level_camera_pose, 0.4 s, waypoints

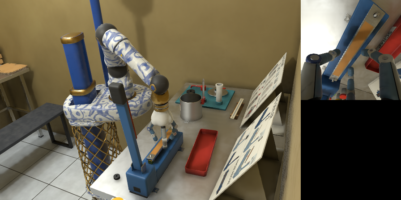R -4 635 882, 0 100 -1, 89 0 -46, 59, tips 0 -38 146, 33 19 146, -32 19 146. Base. Camera 1533, -4 45 89, 100 10 0
R499659471500600499589500454059t500500500i500500500m500500500 B500500500

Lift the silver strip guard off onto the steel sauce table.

R499660471500600499589499454057t500502500i498499500m502499500
